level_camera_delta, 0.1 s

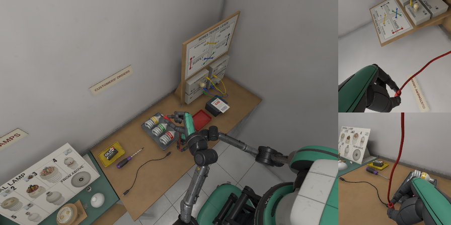R 27 920 347, -42 81 -41, -81 -13 57, 1, tips 15 34 124, 16 56 126, 6 44 69, -10 40 61, -21 40 55. L -24 583 349, -88 22 43, -41 11 -90, 1, tips 12 -35 125, 17 -57 126, 6 -45 65, -10 -42 58, -22 -41 53. Base. Camera 1053, -3 84 55, 100 4 0

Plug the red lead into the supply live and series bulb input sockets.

R502498501503497500499t502515495i502486494m500500498r500500498l500500499 L501502498499501500499t503491497i500508498m500500499l500500500 B500500500
